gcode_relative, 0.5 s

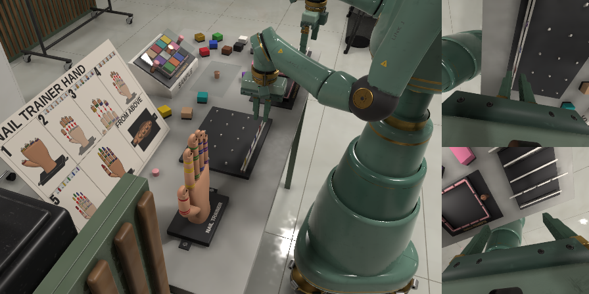R 366 -189 107, 0 0 -100, 0 -100 0, 110. L 348 242 75, 0 -1 -100, 99 17 -1, 16. Base. Camera 46 1017 693, 36 -65 -67, -87 -49 1

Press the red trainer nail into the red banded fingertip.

T2 G91 G1 X-0.9 Y0.6 Z-16.2
